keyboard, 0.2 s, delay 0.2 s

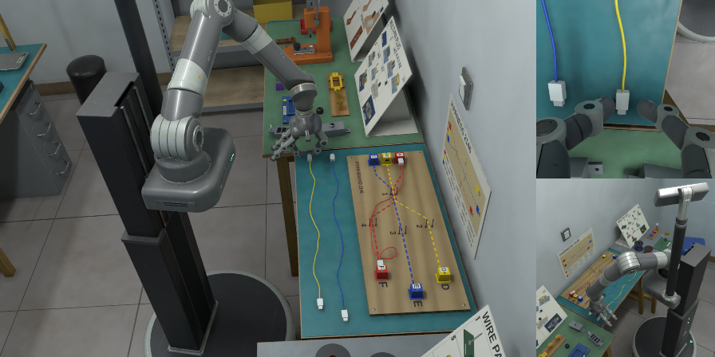R 3 1291 1498, 1 100 0, -100 1 0, 24, tips 0 -24 176, 30 125 157, 0 23 178, -30 122 160. Base. Camera 2130, -7 68 73, 99 11 0

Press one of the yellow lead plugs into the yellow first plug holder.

> d1 f4
